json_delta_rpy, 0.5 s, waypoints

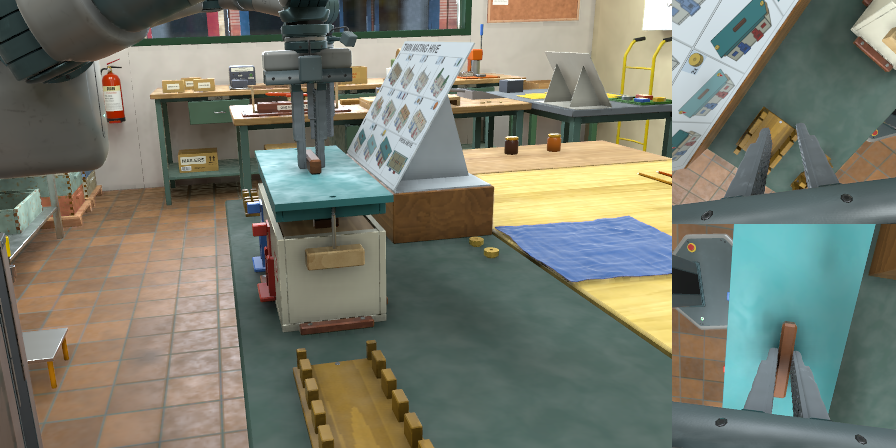R 427 -159 205, 0 0 -100, 99 -17 0, 17. L 575 216 187, 0 0 -100, -81 -59 0, 33. Base. Camera 131 -1086 393, 32 90 -29, 94 -35 -3

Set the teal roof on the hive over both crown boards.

{"right": {"position": {"x": -0.4, "y": 0.1, "z": -18.5}, "rotation": {"roll": 0.0, "pitch": 0.0, "yaw": 0.1}, "grip": 0.00}, "left": {"position": {"x": 0.1, "y": 0.0, "z": -0.1}}, "base": {"forward": 0.1, "left": 0.0, "turn_left": 0.0}}
